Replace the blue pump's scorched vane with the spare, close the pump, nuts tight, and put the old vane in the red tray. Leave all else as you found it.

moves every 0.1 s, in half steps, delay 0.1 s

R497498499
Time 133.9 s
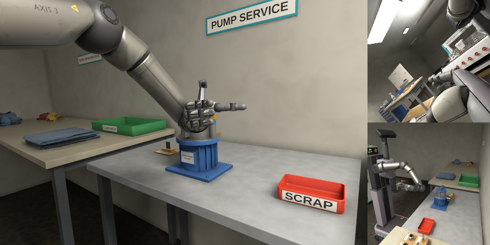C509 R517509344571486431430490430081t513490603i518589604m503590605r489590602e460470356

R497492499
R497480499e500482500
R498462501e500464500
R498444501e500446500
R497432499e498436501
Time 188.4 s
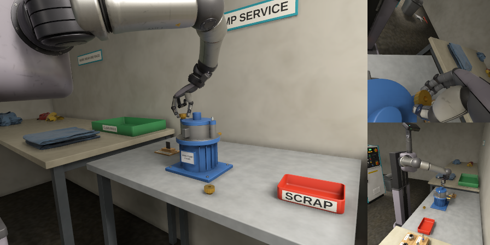C509 R498523450501600500401501511022t514522604i520556606m505556606r492534550e511457381

R497496499498344501500i498482494r500501498
R497496499498346501500
R497496499498346501500
R497496499500346500500e459464547
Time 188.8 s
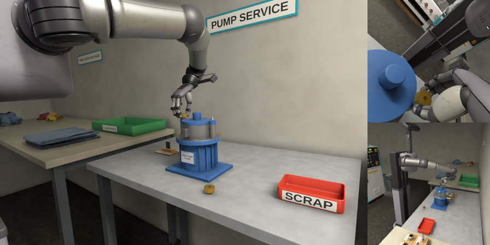C509 R498523450500600501422501437022t514522604i520556606m505556606r492535548e502460399

R497496499500344500500t501530488r500501499e464440531
R499496498499344498500
R499496498497346499500
R499496498497346499500
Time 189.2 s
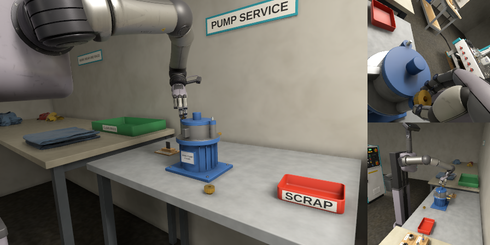C509 R498523450500600501511501401022t513522604i520556606m505556606r492536547e495452405

R499496498498346501500
R499496498498346501500
R499498498498346501500
R499498498498346501500
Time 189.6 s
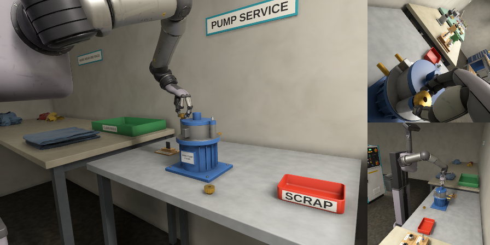C509 R498523450500600501584500446022t513521605i520555606m505555606r492536547e497443400

R499498498498344501500
R499498498500344500500
R499498498500344500500
R499498498500350500500
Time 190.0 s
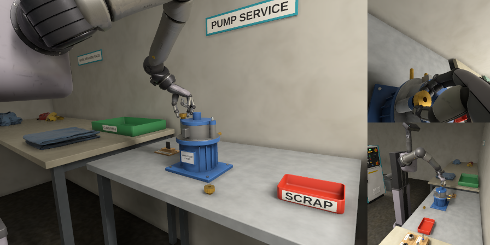C509 R498523450500600500595500531022t513521605i520555606m505555606r492536547e503436386

R499498498500368500500
R499498498500392500500
R499498498500432500500
hold
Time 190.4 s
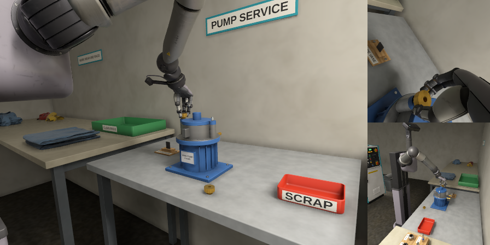C509 R497523450500600500551500586022t513521605i520555606m505555606r492536547e507434372

R499498498501488502500
R499498498501498502500
hold
hold
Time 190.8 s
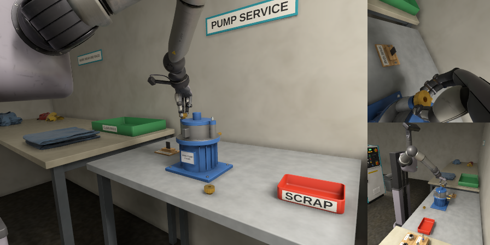C509 R497523450501600500530500595022t513521605i520555606m505555606r492536547e507433370

R499498498500506500500t500516495i499492497m500492497
R499498498500510500500t500499500i500499500m500499500
R499498498500528500500t500498500i500501500m500501500e507514502
R499498498501552502500t500497500i499502500m500502500
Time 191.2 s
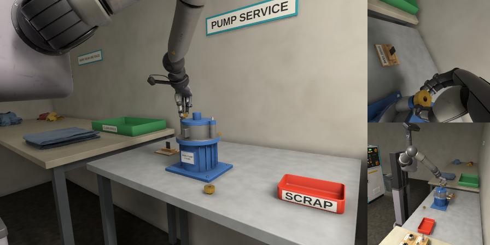C509 R497523450501600500532500595024t513520605i521557606m505557606r492536547e507433370

R501500497501588502500t500497500i499503500m500503500
R502500499500618500500t500494500i499507499m500506499r500499502
R500498500502636499500t500495500i499507499m500506499r500498505
R497498503501644497500t500498500i500504499m500504499r500498507
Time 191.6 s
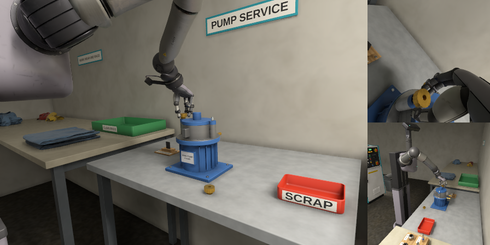C509 R498523449499600500574501568034t513516605i520562606m505562606r492535548e507435375

R496498501501646497500i500501500m500501500
R496498499499646498500i500499500r500500504
R496498499499644498500m500499500e467540580
R496498499499644498500i500499500
